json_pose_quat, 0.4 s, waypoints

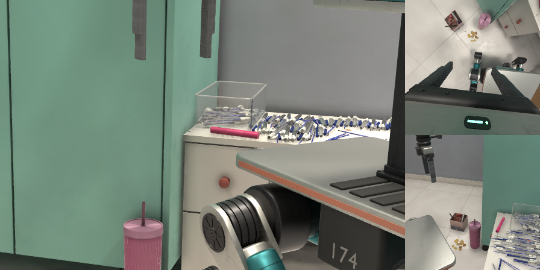R 332 270 635, 1 -1 -100, -3 -100 1, 119. Camera -712 864 753, 82 -52 -22, -53 -85 3
{"arm": {"position": [0.332, 0.270, 0.635], "rotation": [0.003, 1.000, -0.015, 0.005], "gripper": 0.119}}

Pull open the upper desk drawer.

{"arm": {"position": [0.378, 0.206, 0.579], "rotation": [0.018, 0.995, -0.096, 0.038], "gripper": 0.106}}
